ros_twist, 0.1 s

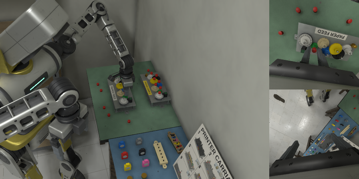R 379 -139 437, 0 0 -100, 0 100 0, 110. L 249 437 79, 0 0 -100, -67 74 0, 24. Base. Camera 733 -484 1129, -30 64 -70, 88 47 5

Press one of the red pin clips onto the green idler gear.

right_twist: {linear: {x: 0.000, y: 0.000, z: 0.000}, angular: {x: 0.00, y: 0.00, z: 0.00}}
right_gripper: {position: 0.110}
left_twist: {linear: {x: 0.000, y: 0.000, z: 0.000}, angular: {x: 0.00, y: 0.00, z: 0.00}}
left_gripper: {position: 0.024}
cmd_vel: {linear: {x: 0.000, y: 0.000}, angular: {z: 0.00}}
